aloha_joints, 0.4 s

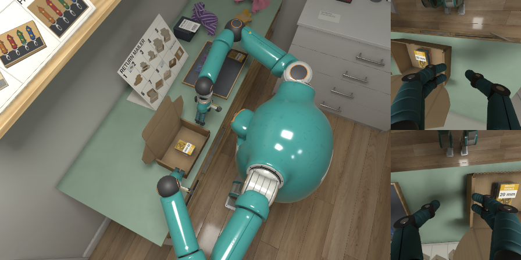R joints 98 45 -78 118 96 -83 6, 340 -41 977, 0 0 -100, 4 100 0, 60, tips 0 -39 146, 12 38 147, -12 38 146. L joints 6 93 13 133 104 -79 -44, 311 312 1018, 16 -26 -95, 1 97 -26, 35, tips 0 26 146, 12 -25 147, -12 -25 147. Torso joints 485. Base. Camera 77 483 2032, 23 -37 -90, -90 -43 -5
[0.113, 1.626, 0.225, 2.319, 1.812, -1.380, -0.766, 0.27, 0.000, 0.026, 0.146, 0.012, -0.025, 0.147, -0.012, -0.025, 0.147, 1.710, 0.778, -1.362, 2.063, 1.672, -1.454, 0.098, 0.48, 0.000, -0.039, 0.146, 0.012, 0.038, 0.147, -0.012, 0.038, 0.146, 0.485, 0.000, 0.000, 0.000]

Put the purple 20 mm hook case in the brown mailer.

[0.118, 1.629, 0.213, 2.319, 1.811, -1.376, -0.766, 0.28, 0.000, 0.026, 0.146, 0.012, -0.025, 0.147, -0.012, -0.026, 0.147, 1.640, 1.040, -1.364, 2.133, 1.682, -1.446, -0.113, 0.48, 0.000, -0.039, 0.146, 0.012, 0.038, 0.147, -0.012, 0.038, 0.146, 0.486, 0.000, 0.000, 0.000]
